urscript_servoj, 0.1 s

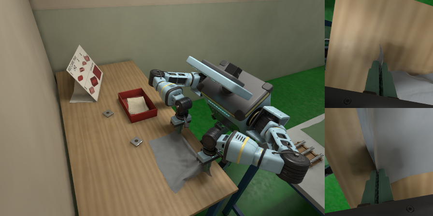R joints 134 25 -89 117 99 -91 8, 419 -60 852, 0 -1 -100, 99 -11 0, 3. L joints 148 45 -107 119 -80 90 -23, 456 219 852, 1 14 -99, 100 -8 0, 3. Torso joints 269. Base. Camera 993 531 1688, -46 -62 -63, -83 55 6
servoj([2.3398, 0.4399, -1.5539, 2.0343, 1.7254, -1.5889, 0.1396]) # right
rq_move(249) # right
servoj([2.5798, 0.7886, -1.8625, 2.0839, -1.3959, 1.5651, -0.4045]) # left
rq_move(249) # left
set_torso([0.269])
set_base([0.000, 0.000, 0.0000])

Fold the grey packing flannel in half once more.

servoj([2.3373, 0.4396, -1.5560, 2.0347, 1.7223, -1.5878, 0.1401]) # right
rq_move(255) # right
servoj([2.5762, 0.7950, -1.8608, 2.0855, -1.3971, 1.5590, -0.4085]) # left
rq_move(255) # left
set_base([0.000, 0.000, -0.0002])
